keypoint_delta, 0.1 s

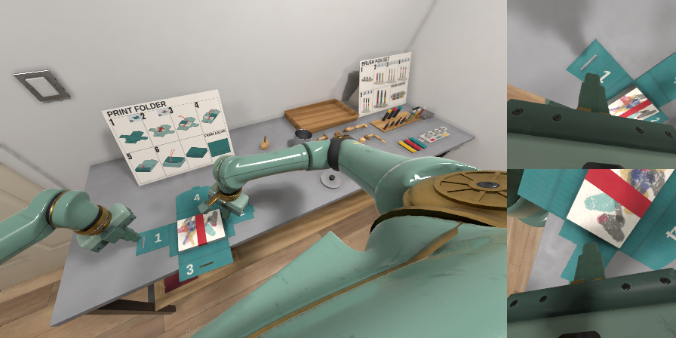R -91 527 251, -18 98 -9, -87 -12 47, 0. L -360 525 178, 19 98 5, 61 -16 77, 0. Base. Camera 581, 0 76 65, 100 0 0

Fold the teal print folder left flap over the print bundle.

R512500500521503521519504516 L510503497479504505475502509 B500500500
